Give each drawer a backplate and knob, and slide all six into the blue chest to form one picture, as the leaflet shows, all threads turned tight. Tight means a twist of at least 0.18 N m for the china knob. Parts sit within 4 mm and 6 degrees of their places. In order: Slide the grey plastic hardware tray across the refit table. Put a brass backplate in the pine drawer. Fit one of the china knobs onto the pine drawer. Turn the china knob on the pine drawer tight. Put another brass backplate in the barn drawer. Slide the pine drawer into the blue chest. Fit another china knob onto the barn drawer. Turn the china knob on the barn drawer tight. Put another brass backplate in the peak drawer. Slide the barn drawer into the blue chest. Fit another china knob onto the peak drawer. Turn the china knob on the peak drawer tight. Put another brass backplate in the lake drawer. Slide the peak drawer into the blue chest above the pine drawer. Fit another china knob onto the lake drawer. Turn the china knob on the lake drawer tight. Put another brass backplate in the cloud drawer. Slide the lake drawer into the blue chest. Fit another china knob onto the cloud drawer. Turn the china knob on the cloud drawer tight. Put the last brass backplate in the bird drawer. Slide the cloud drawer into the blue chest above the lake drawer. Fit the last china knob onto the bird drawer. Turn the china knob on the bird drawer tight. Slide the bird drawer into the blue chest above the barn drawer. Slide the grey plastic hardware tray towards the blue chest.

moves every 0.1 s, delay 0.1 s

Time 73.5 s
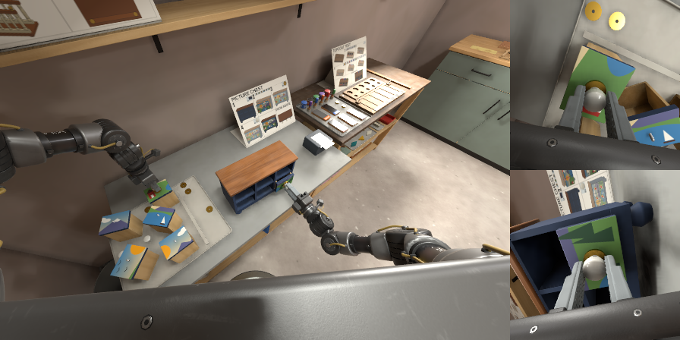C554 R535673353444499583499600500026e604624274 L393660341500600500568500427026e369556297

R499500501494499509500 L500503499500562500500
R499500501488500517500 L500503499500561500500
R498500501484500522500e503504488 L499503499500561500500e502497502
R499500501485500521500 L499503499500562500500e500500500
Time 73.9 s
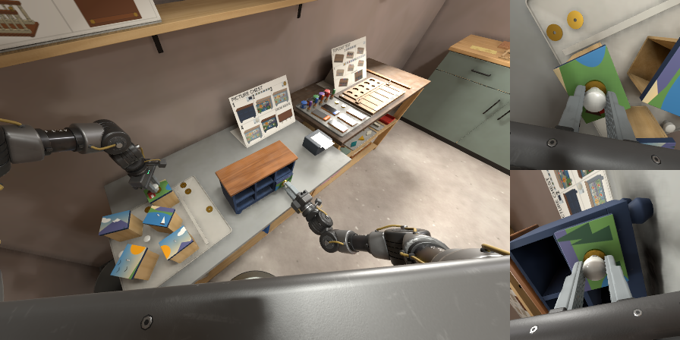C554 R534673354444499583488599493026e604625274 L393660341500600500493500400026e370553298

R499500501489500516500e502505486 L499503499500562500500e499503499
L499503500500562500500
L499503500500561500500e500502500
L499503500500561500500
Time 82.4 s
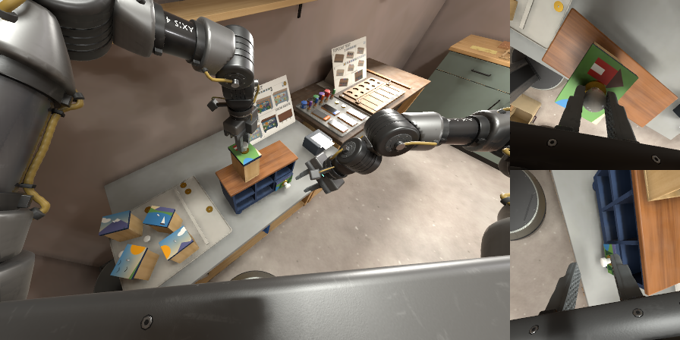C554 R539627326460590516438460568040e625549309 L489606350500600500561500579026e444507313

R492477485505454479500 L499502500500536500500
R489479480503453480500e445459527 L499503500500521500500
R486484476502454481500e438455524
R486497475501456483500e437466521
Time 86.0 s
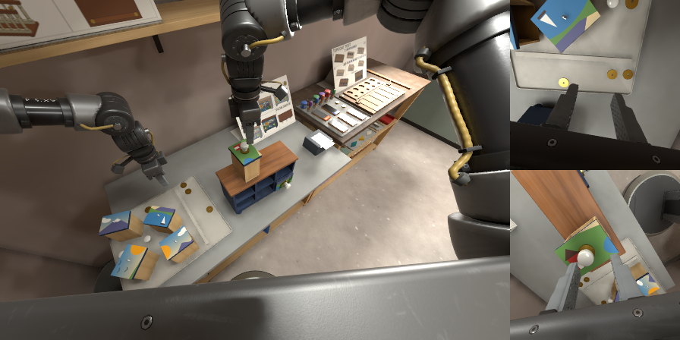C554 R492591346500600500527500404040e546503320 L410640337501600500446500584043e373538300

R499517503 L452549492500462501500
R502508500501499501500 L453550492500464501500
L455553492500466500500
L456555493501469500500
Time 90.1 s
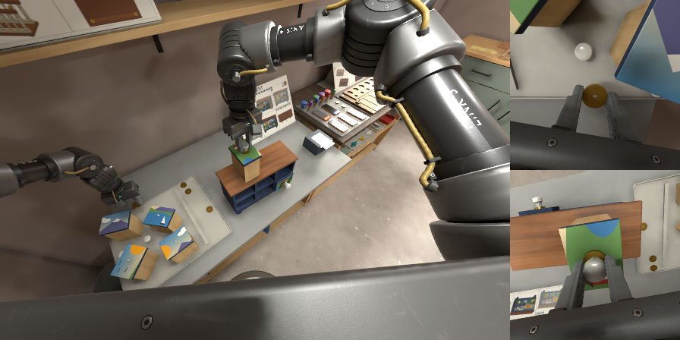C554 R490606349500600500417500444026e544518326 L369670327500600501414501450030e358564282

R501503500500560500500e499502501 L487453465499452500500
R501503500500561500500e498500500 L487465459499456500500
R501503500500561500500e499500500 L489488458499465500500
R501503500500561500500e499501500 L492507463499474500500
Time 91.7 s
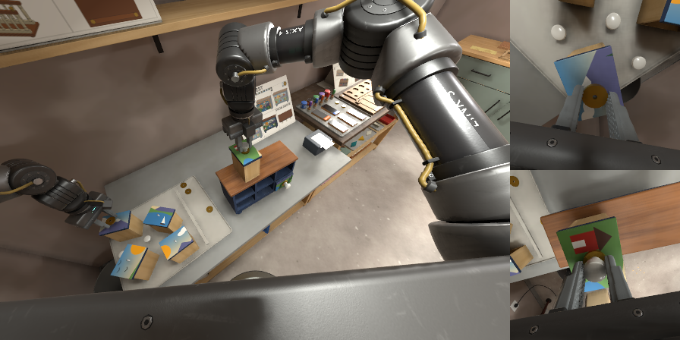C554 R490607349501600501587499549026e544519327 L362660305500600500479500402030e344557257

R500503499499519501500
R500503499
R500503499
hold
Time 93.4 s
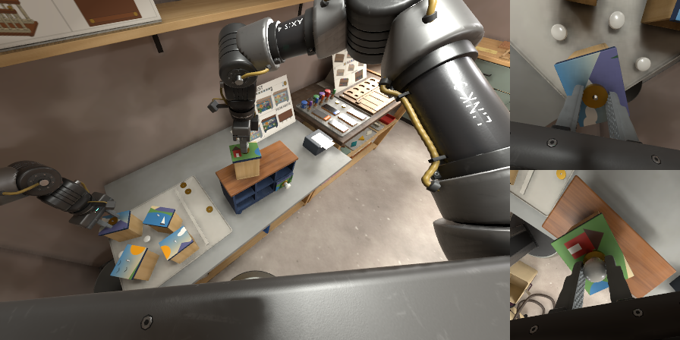C554 R490606348500600500494500600026e542511323 L362663305500600500479500402030e345558259

R501499499500435500500
R501499500501436500500e496491495
R501499500500436500500e500498499
R501499500500438500500
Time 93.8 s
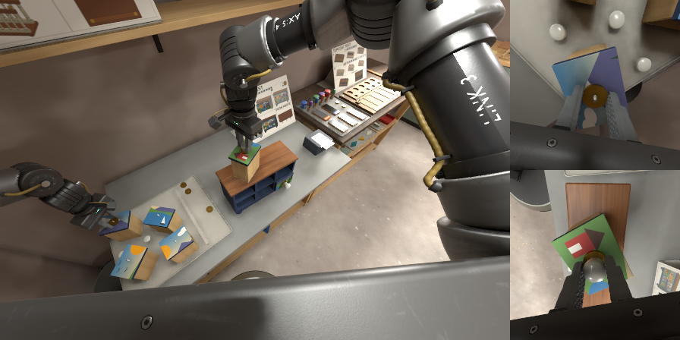C554 R490606348500600500419500559026e540506320 L362664305500600500479500402030e345559259

R501499500500448500500e501500500
R500499500500463500500
R500500500500480500500
R500499500500492500500
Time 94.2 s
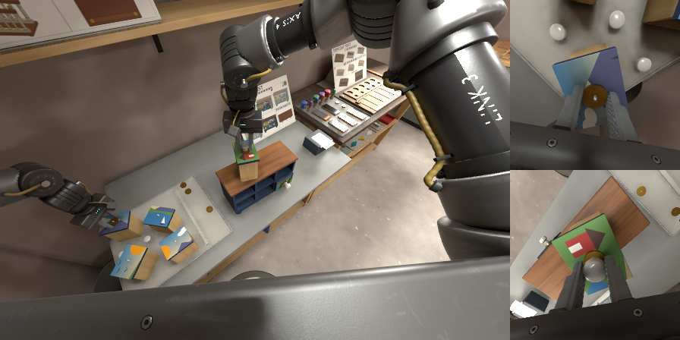C554 R490606348500600500400500493026e540506320 L362664305500600500479500402030e345559259

hold
hold
hold
R501502499 L500500500500500500510
R501504499500502500500
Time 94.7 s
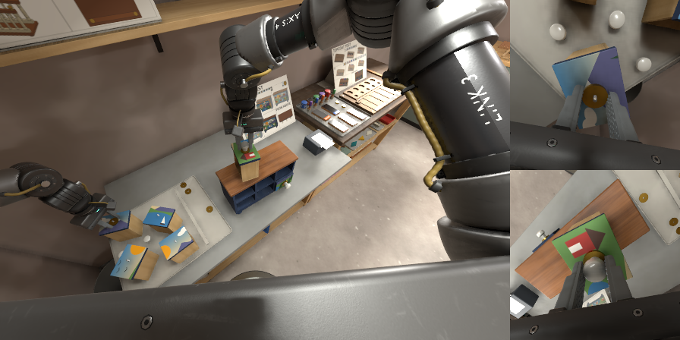C554 R490606348500600500401500486026e539506320 L362664305500600500479500402030e345559259

R501504499500511500500
R501503499500524500500 L500499500
R500503499500541500500 L500493500500497500500
R500503499500555500500 L501485499500492500500
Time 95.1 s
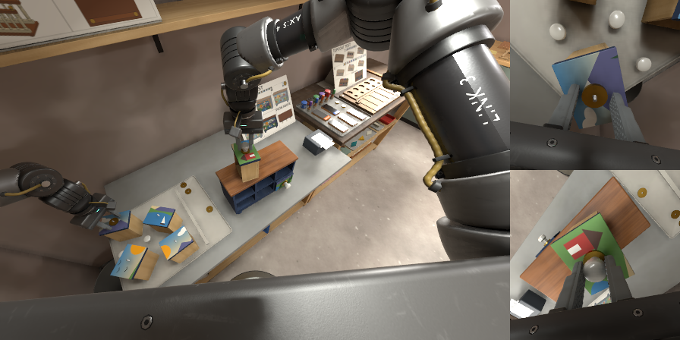C554 R490606349500600500400500500026e540507321 L362664305500600500479500402040e345559259

R499503499500563500500 L503477492500481500500
R500503499499565500500 L506475483500470500500
R499503499499565501500e506516508 L509485470500458500500
R499503499500565501500 L511499462500448500500
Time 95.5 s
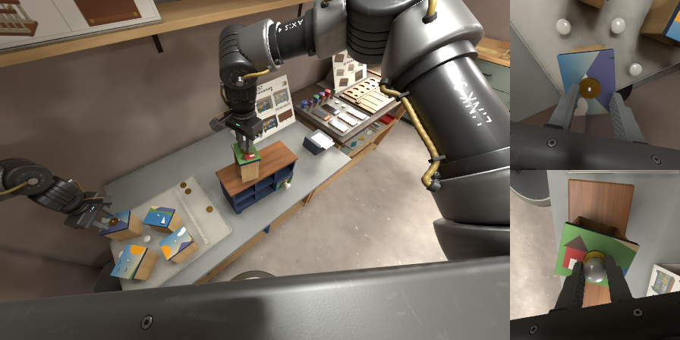C554 R490606348500600500429500570026e543513324 L363656302500600500502500400040e343556254

R499503499500565500500 L509516460500442499500
R499503500500565500500e502509503 L506527465500440499500
R499503500499566501500e501506502 L502537472499439499500
R500503500499566501500e500502501 L499543479499439499500e502513501
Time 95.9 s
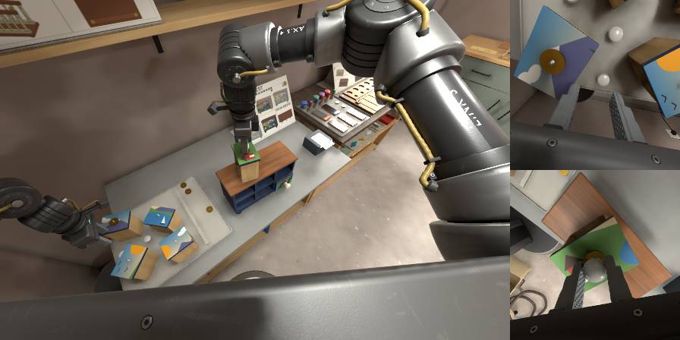C554 R490607349500600501508499600026e544518326 L366660288500600501568501427040e340557245

R500503500499565500500 L497547486500444500500e504516508
R500503500499562500500e500504501 L497547491500451500500
R499503500500552500500 L499538495500467500500
R499503500500538500500e501503501 L500525498500483500500
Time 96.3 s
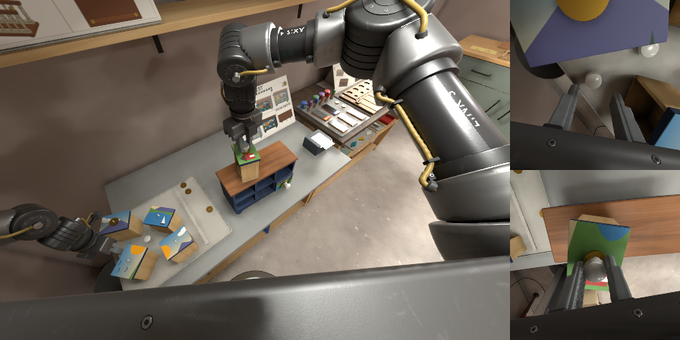C554 R490607349500600500581500559026e544519327 L366678282500600500600500495040e342564247

R499503500500521501500 L500512500500494500500
R501503500500509500500
R501503500
hold
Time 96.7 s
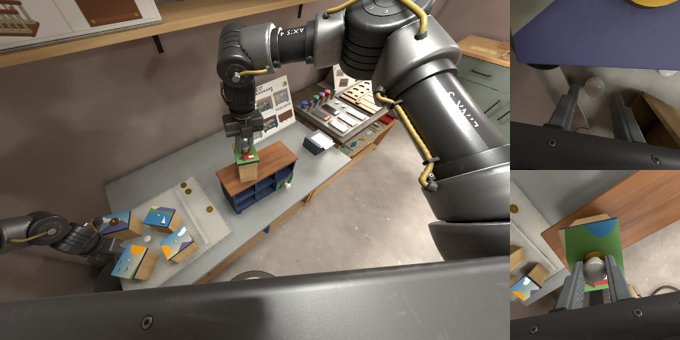C554 R490607349500600500596500528026e545520327 L366685281500600500599500511040e343567249

L500500500
R501498500 L499504501
R501490500 L499511501
R505478498499500503500 L499515501
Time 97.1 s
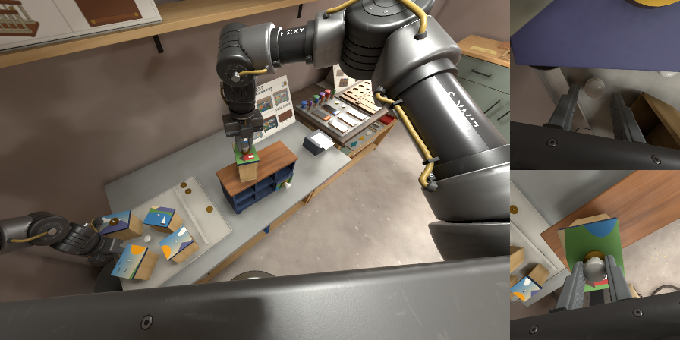C554 R490606349500600500596500527026e545520327 L366686281500600500599500510040e343568249

R513467494498499507500 L500515501
R527469486497497511500 L501511500
R543480476495494515500e584497501 L502506500
R550499468494494519500e598515498 L502502500501500501460
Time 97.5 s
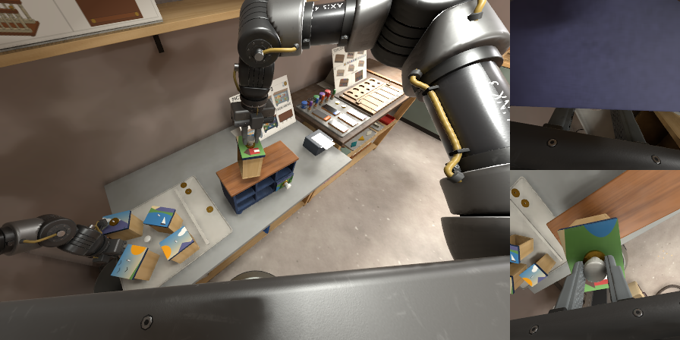C554 R497596345490599497595510529026e558515327 L366692282501600500599500510040e346571251

R548516462493496522500e601533493
R538530459492500523500
R527537459491504524500
R518541460492508525500
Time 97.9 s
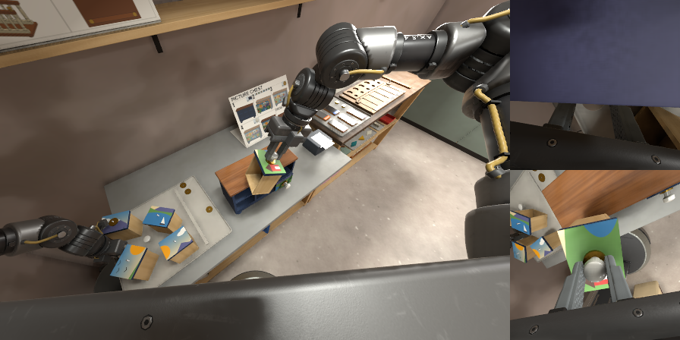C554 R512603331462592488587539530026e593525325 L365692282500600500599500510040e344571251

R513541462493512525500
R509540465495515524500 L500496499
R507539469496517523500 L500490499500499500500
R504539472498519523500 L500479501500495500500
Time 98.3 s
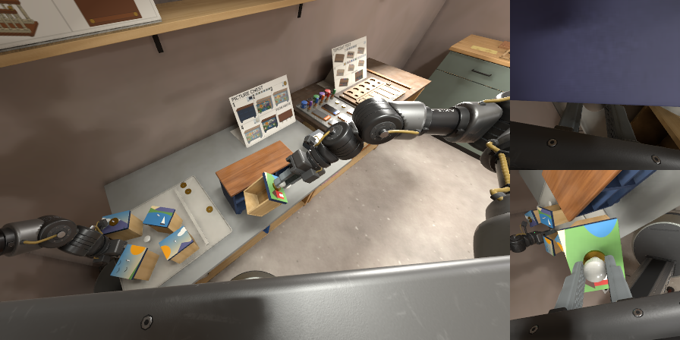C554 R518618317433574491573568513026e621551313 L366691281500600500599500510026e345571251

R502537475499521522500e535556447 L500466503500490500500
R501536477501522520500 L499452506500483500500
R501535479502522518500 L499443509500477499500
R501535480503523517500 L498440514500472499500
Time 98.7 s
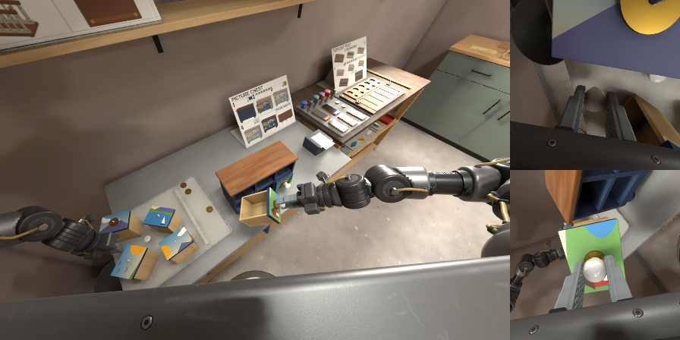C554 R518633308415552511552585495026e635574293 L365676283500600501596500526026e342565246

R501535482504523516500 L497440520499470500500
R501535483506524515500 L496447528499470500500
R501536484507524514500 L495458537499472500500
R500538484507524512500 L495476541500476500500e505495527
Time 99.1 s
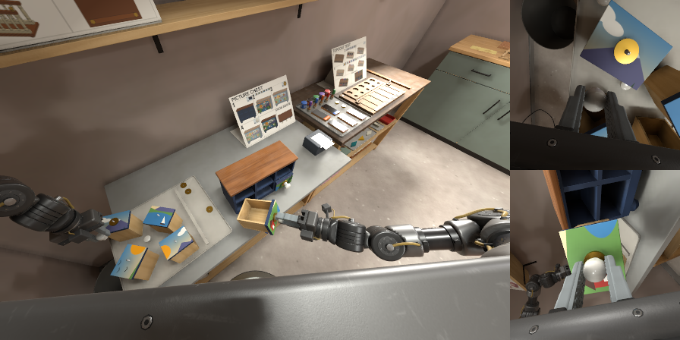C554 R518646302414532540530595488026e636595275 L364655291500600501579500561026e340557243

R498540484508524512500 L495497540500482500500e508499534
R495542484509524511500 L496512529500488500500e508506528
R493545485510523510500 L498517515500494500500
R488543491510521509500e436550455 L499513504500497500500
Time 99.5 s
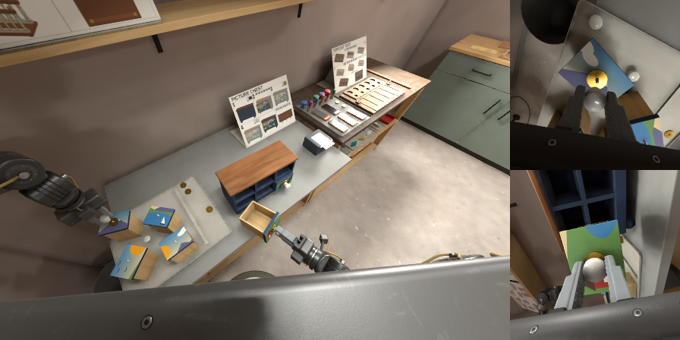C554 R518661296428513568511599492026e624618255 L362653305500600500563500577026e343556254

R482536501509517507500e435541468 L499507500
R480525510507511505500
R483513515504507503500
R490504513502503502500 L501499501
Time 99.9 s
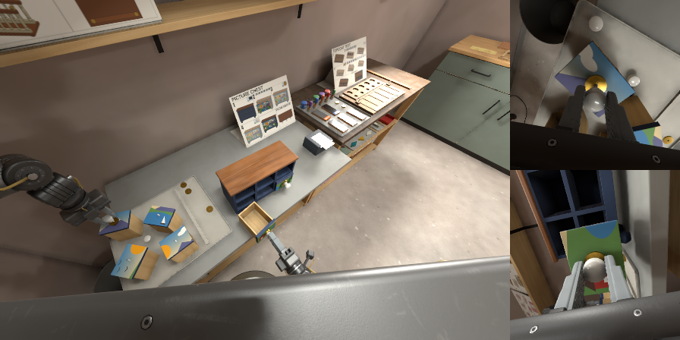C554 R512674298442499582502600502026e601634242 L362656306500600500562500578026e344558256

R495500507
hold
hold
hold
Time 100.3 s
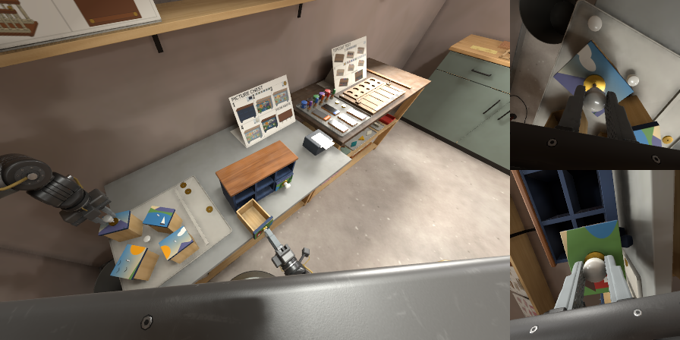C554 R510674300444498583501600503026e596636242 L362656305500600500562500578026e343558256

hold
hold
hold
R499499499
hold
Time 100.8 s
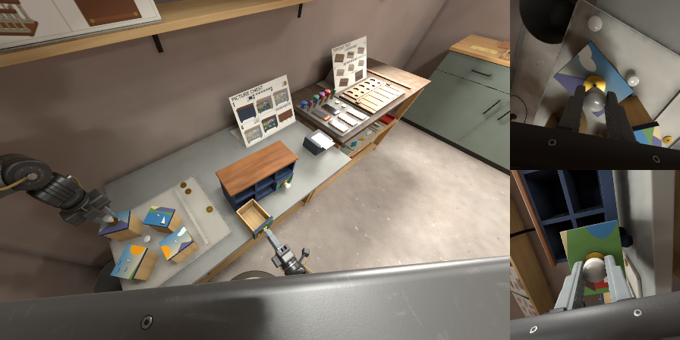C554 R510674300444498583501600503026e596636242 L362656305500600500562500578026e344558256

hold
hold
R500499500501502501500
R500499500501504501500
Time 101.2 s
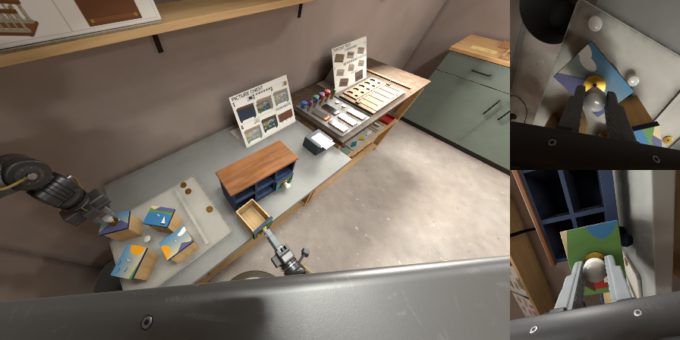C554 R510674300444498583501600503026e596636242 L362656305500600500562500578026e344558256

R500498501500507501500
R501498501500509500500
R500497501500508501500
R500498500501506501500
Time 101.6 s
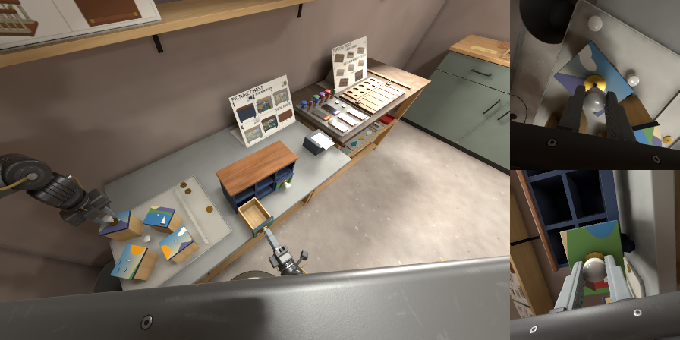C554 R510674300452498588501600503026e592637238 L362656305500600500562500578026e344558256

hold
hold
R501499500500500500500
hold
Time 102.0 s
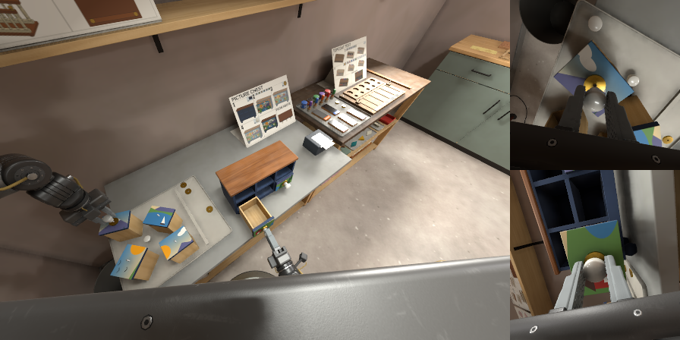C554 R510673300456497590500600503026e589638236 L362656305500600500562500578026e344558256

hold
hold
R499500502 L499501500
R498500503501500500500 L499503500
R496499505 L499504500
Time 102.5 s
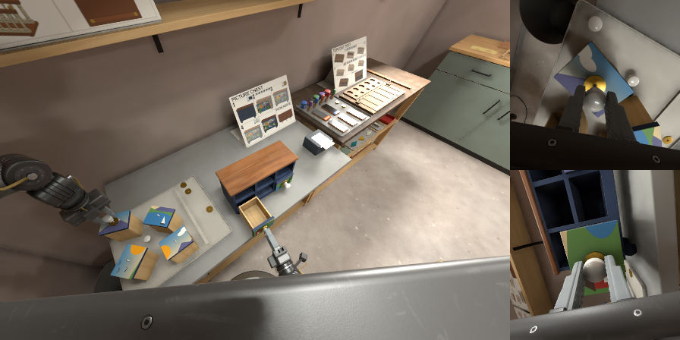C554 R510673301456497590500600503026e589638236 L362656305500600500562500578026e344558256

R495499506 L500504500
R496499507 L500504500
R497499505 L500505500
R497499504 L500506500
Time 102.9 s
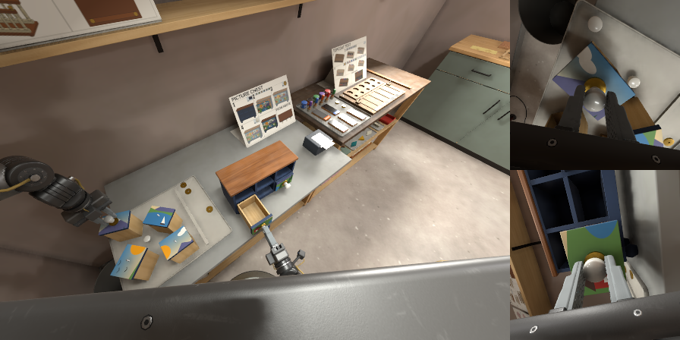C554 R508673303456497590501600503026e588639238 L362658306500600500562500578026e344559256

R497499503 L500506499
R498499503 L500504499
hold
L500502500
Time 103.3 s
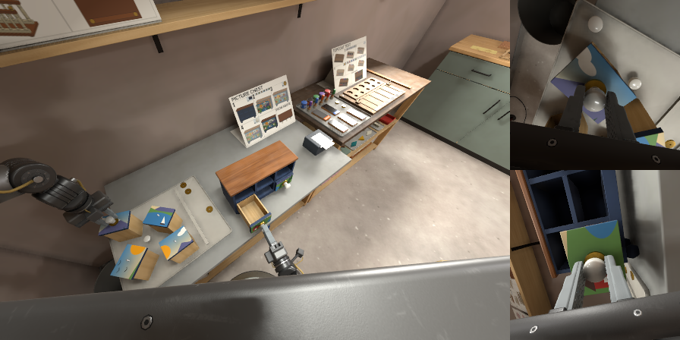C554 R507673304456497590501600503026e587639238 L362660306500600500562500578026e344559257

hold
hold
R495500506500499500500 L500503500501510500500
R490500514500497500500e497500515 L501503500501523500500
R483500524500496500500e494500524 L501503500500539500500
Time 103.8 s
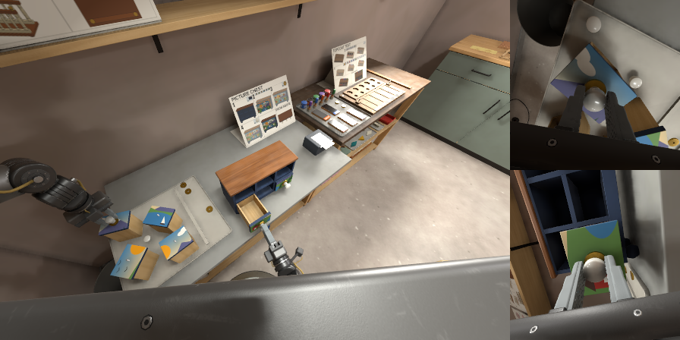C554 R506673306455497589501600503026e587639239 L362660306500600500568500573026e344559257

R479500530499494499500 L501503500500551500500
R476499534499494499500 L501503500500559500500
R477499533499494499500 L501503500500562500500e501497504
R480500528500495500500 L501503500499562500500
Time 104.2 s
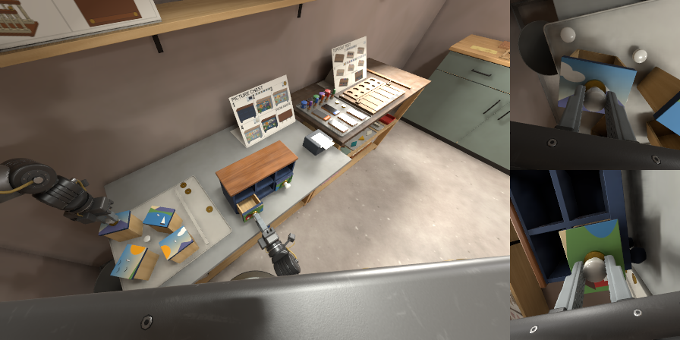C554 R498673317449499586501600502026e584639249 L362660306500600501599500514026e344559257

R485500522500495500500 L501503499499563500500
R489500515 L500503499500562500500
R493500509499498501500 L500503499500562500500
R496500504495499507500 L500503499500562500500e501497504
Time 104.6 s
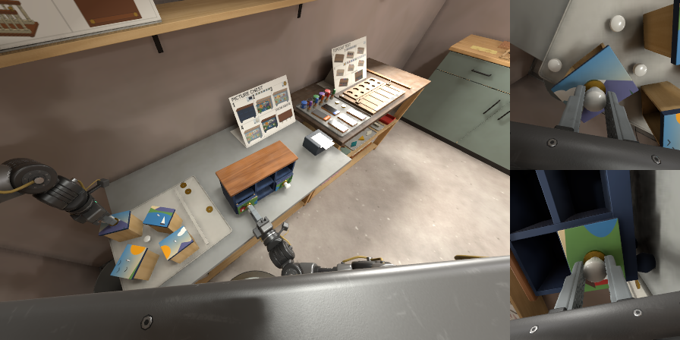C554 R492673325444499583501600502026e580639256 L362660306500600500577500437026e344558257

R499500501489499515500 L500503499500563500500
R499500501480499528500e503501495 L500503499500563500500
R499500501474499536500 L500503499500562500500
R499501500476500534500 L500503499500562500500e501496504
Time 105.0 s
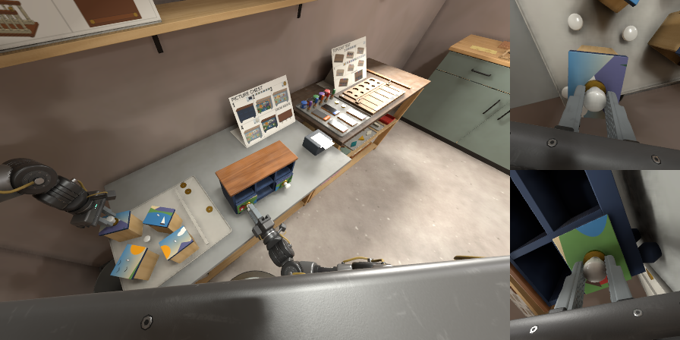C554 R492673326444499583476596484026e580639256 L362660306500600500505500400026e344556258

R499501500482500525500 L499503499500562500500
R500501501490500514500 L499503500500562500500
R500501501 L499503500500563500500
L499503500500562500500
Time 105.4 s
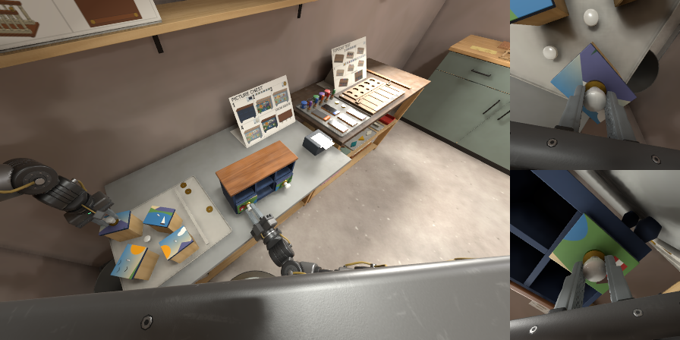C554 R492673326444500583450580466027e580639252 L362660305500600500430500429026e344555260

L499503500501562500500e501497504
L499503500501562500500
L499503500500562500500
L499503500500562500500
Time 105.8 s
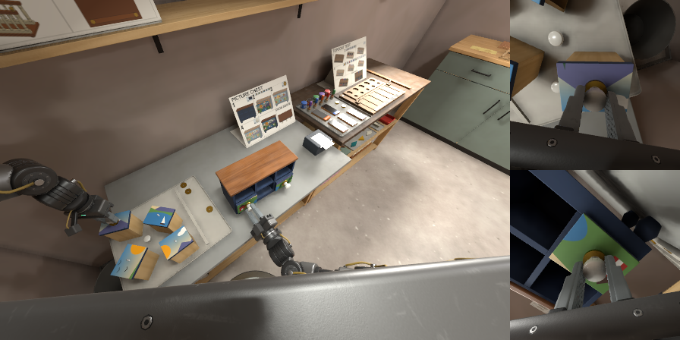C554 R492673326444500583450579466026e580639252 L362660305500600500400500503026e344553260

L499503500500562500500
L499503501500563500500
L500503501500563501500
L500503501500562501500
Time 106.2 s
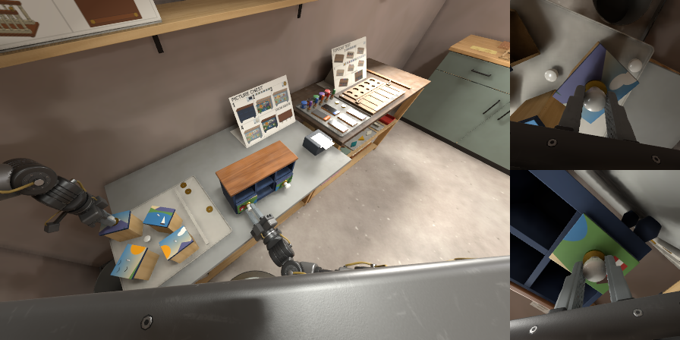C554 R492673326444500583450579466026e580639252 L362660305500600500435500576026e344553261

L500503501500559500500
L500503501500549500500
L500503500500535500500
L500503500500519500500
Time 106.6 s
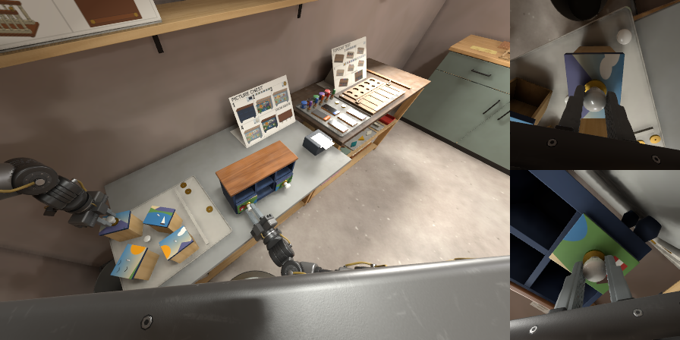C554 R492673326444500583450579466026e580639252 L362660306500600500501500600026e345552261

L500503500500508500500
hold
hold
R500501501496500505500
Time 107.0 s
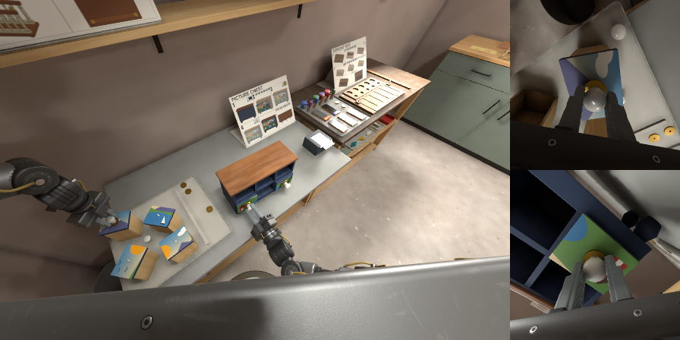C554 R492673326444500583449579466026e580639252 L362660306500600500512500599026e345552262

R500501501493500510500
R499501501490500514500e498502488
R499500500490500514500
R499500500493500510500e497502487
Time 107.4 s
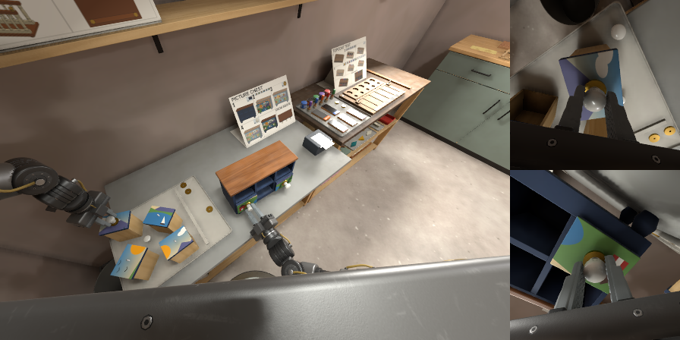C554 R492673326444500583440569459027e580640250 L362660306500600500512500599026e345552262

hold
hold
hold
R500501500499500500514 L500502500
L500499500
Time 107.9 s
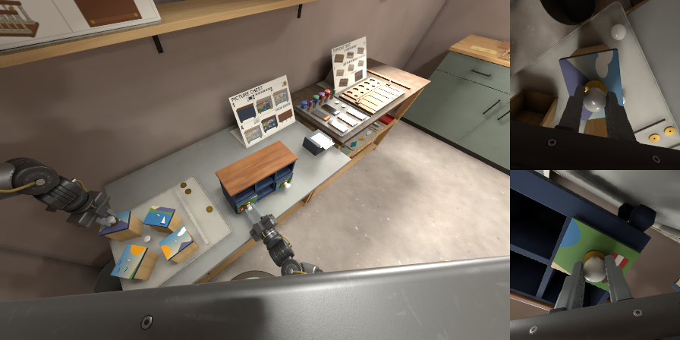C554 R492673326444500583437564457026e580640247 L362660306500600500512500599026e345552262

L500493500500498500500
R500500500500500501500 L501483501500494500500
R505500494 L508466506500484500500
R510499486500498498500 L515453513500474500500
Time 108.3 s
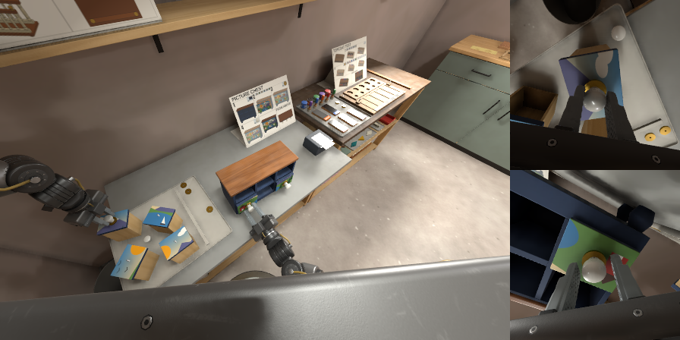C554 R492674325444500583436564457040e581640246 L362656305500600500507500600026e345550260

R516497477502495487500 L525445521500463500500
R518494472506492475500 L533444527500455500500e509476521
R516486476511488464500e551482515 L541448531500448500500e515476531
R511478484515485459500e548480526 L545452532500443500500e520472537
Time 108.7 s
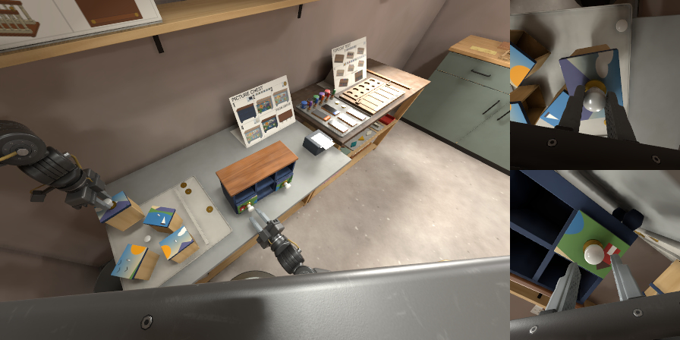C554 R498672317439509578455578456040e591638245 L372636314500600500457500590026e346544264

R507474492517482457500 L547459530500440500500e524471538
R504474495518481458500 L548462529500439500500e526472537
R503475497520478459500 L549466525500439499500e530471536
R502477498520477460500 L549469522500439499500e532472534
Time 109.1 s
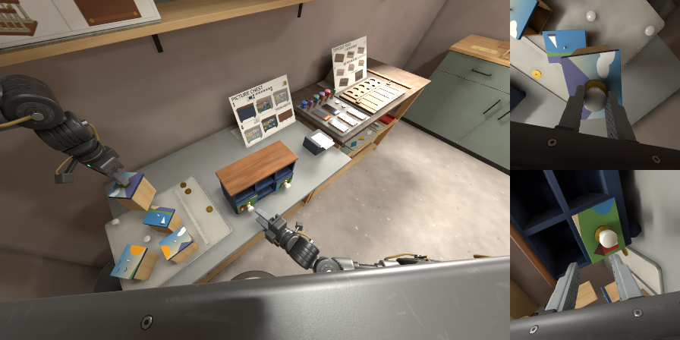C554 R500662313432530567515595473040e607629256 L390619325500600500405500532026e355532278

R502478499521475461500 L550472520500439500500e534471532
R502479499521473463500 L551475519500439500500e538471531
R503480499521470464500 L553477518500438500500e540473529
R504480500521468464500 L554478517500437500500e541478527
